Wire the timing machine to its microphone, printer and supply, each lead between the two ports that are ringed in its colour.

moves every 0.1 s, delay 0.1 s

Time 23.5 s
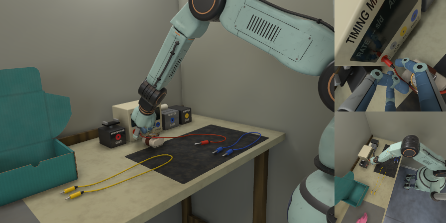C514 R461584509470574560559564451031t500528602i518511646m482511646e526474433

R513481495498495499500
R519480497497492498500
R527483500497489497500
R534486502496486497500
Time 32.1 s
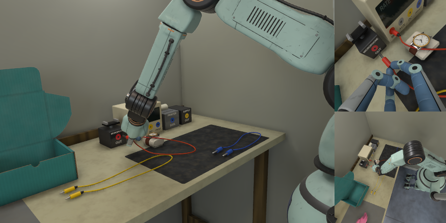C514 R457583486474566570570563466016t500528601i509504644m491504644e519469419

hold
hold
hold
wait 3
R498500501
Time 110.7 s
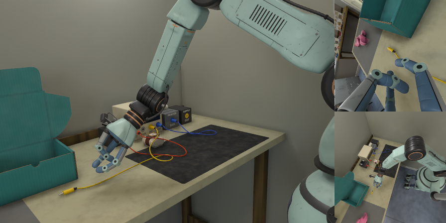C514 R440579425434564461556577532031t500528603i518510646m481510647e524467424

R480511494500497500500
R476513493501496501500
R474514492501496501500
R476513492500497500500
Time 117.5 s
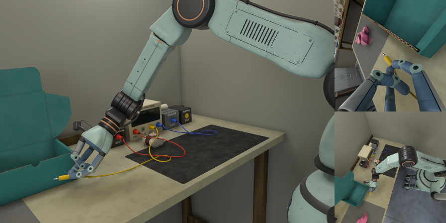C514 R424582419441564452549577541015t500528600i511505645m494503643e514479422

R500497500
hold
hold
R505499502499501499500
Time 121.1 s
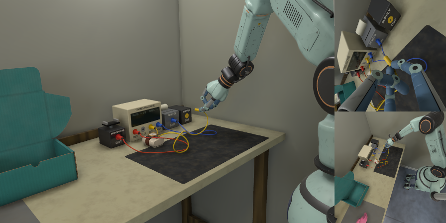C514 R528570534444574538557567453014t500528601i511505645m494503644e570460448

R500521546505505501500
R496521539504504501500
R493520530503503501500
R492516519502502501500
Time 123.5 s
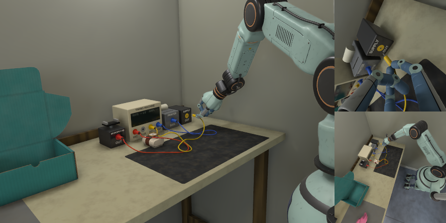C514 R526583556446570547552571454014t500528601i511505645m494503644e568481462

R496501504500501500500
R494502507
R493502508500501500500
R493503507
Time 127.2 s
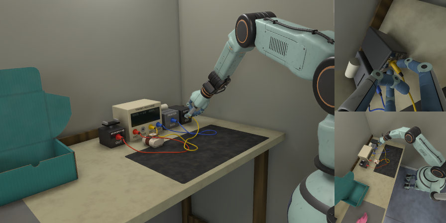C514 R514583568447570548552571452032t500528602i520515643m484509646e563493466

Ri498497502m499500500
Ri498498501
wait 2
R502500498
R504501496
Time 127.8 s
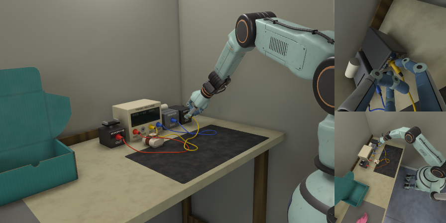C514 R514583568447570548552571452031t500528603i518511647m481510646e563493466

R507501494
R508502492
R507502493
R505502495
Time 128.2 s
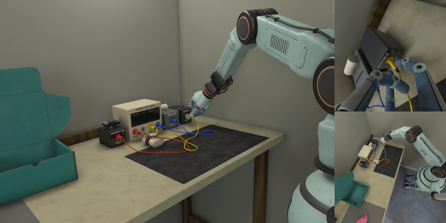C514 R517584565447570548552571452031t500528603i518511647m481510646e564490465

hold
R501500499
hold
hold
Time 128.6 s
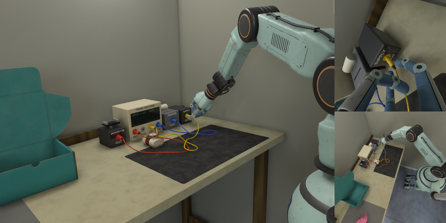C514 R518584564447570548552571452031t500528603i518511647m481510646e565489465

hold
R500501498502502502500
R502502497503504503500
R504502497504505504500
R505503497504505503500
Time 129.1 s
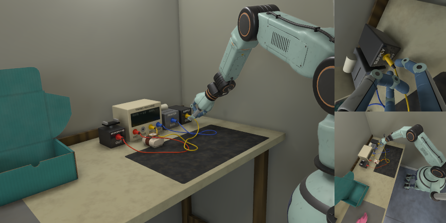C514 R519585563447568551549573452031t500528603i518511647m481510646e564488464

R503502499502503502500
hold
R500500500
hold
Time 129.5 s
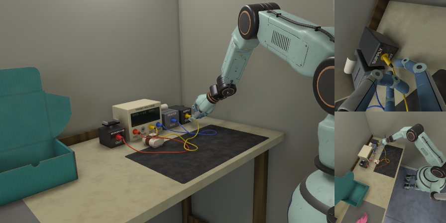C514 R520585563447564555544576453031t500528603i518511647m481510646e564487464

Ri492495500m509495500
Ri483489490m518490490
Ri483489490m518490490
Ri483490489m517490489
R500499500i483492488m516492489
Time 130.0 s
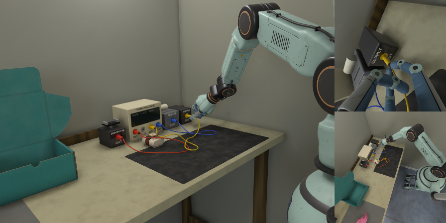C514 R520586563448565555544576453016t500528603i509504643m492504642e565487464

Ri482493488m517492488
Ri483494488m517494488
hold
Rt500500498m516494488
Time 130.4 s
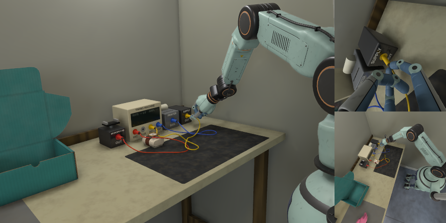C514 R520586563448565555544576453014t500528601i508502642m493502641e565487464

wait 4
R500500500
R500501500
hold
hold
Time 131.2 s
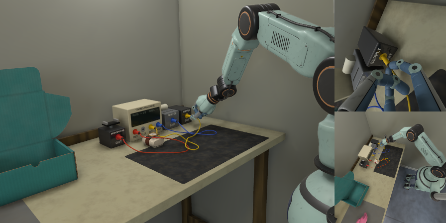C514 R520586563447565555544576453013t500528601i508502642m493502641e565487464

hold
hold
R499499501
R498499503
R495499505
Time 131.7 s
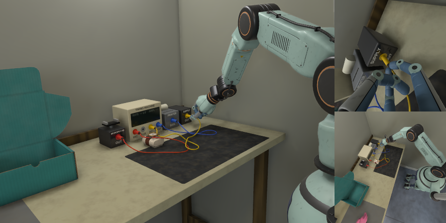C514 R520586563447565555544576453013t500528601i508502642m493502641e565487464

R493498507
R491497509t500500501
R489497510t500500502
R487497512
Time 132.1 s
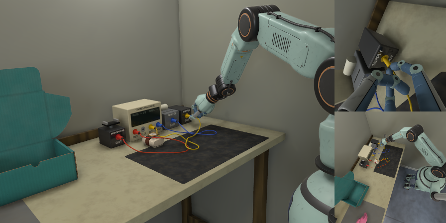C514 R519585564448565555544576452015t500528601i507506641m492505641e564488464

R486497513
R486498513
R486499513
hold
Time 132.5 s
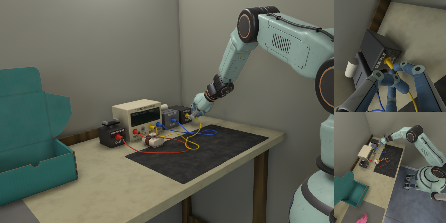C514 R518584566448566555545575452022t500528603i508512642m490511642e564489465

Rt500500498
hold
Rt500500499
R488501509t500500501
R492503506
R496504502
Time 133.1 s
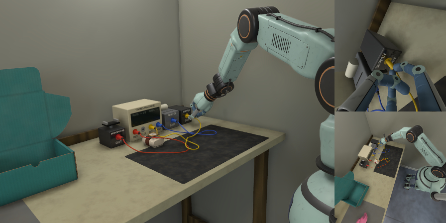C514 R518584566448566555545575452023t500529601i508512642m490512642e563489465

R500505498
R502504496
R502503496t500500499
Ri482494489m517495489
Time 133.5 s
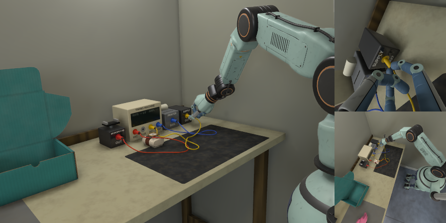C514 R519586564448565555544576453015t500528602i509504641m491503641e564488464

R500500499i482496489
Ri482497490
Ri500501499m499502499
Rt500500501i508505499m492505499
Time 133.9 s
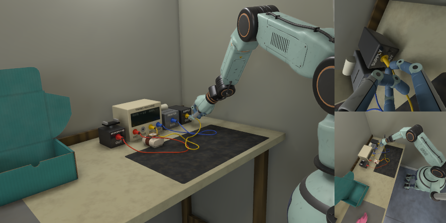C514 R519586564447565555544576453015t500528601i509502641m492501641e564488464

Rm492505499
Ri508505498m492505498
Ri509506503m491506503
Ri504504505m496505505
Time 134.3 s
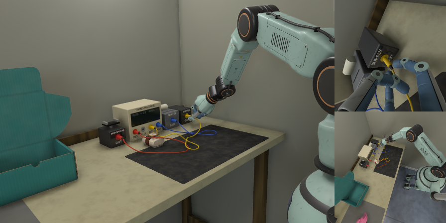C514 R519586564447565555544576453026t500528602i517506640m484506639e564488464

Rt500500499i499502504m501502504
Rt500500498i498501503m502501503
Ri498500503m501500503
hold
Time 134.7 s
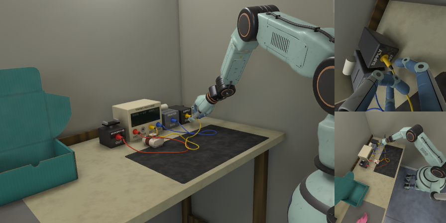C514 R519586564447565555544576453031t500528600i519510645m482510645e564488464

Rt500500501m500500502
hold
Rt500500502m501500500
hold
R501499499
R501499498501501500500
R502499498
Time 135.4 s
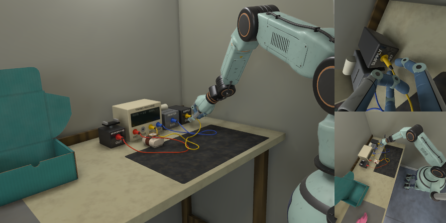C514 R519586564447565555544576453031t500529602i518510647m482510647e564488464

R502499498
hold
hold
hold
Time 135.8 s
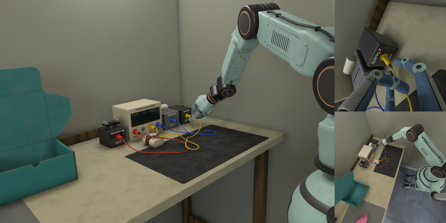C514 R520586563448564556544577453031t500529602i518510647m482510647e564487464

hold
Ri492496500m508495500
Ri482490490m518490490
Ri482490490m518490490
Ri483490489m517490489
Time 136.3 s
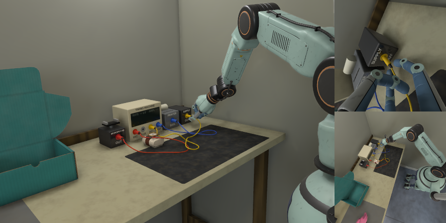C514 R520586563448564556544577453021t500529602i512507646m488507646e564487464

R500498500i483492488m517491488
Ri482493488m517492488
Ri482494488
Rt500500499m517493488
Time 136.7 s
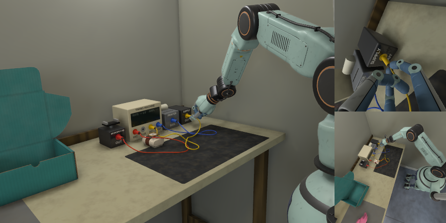C514 R520586563448564556544577453015t500529602i508503643m492503643e564487464

hold
hold
R500498500
R500499500
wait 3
R499498501
R497498503
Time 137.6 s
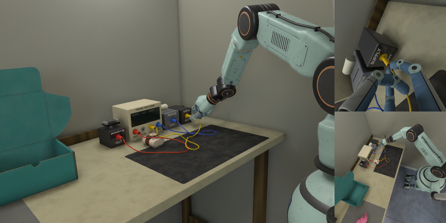C514 R520586563448564556544577453015t500528602i508503643m492503643e564487464

R495497505
R492496508
R490496510
R488496511
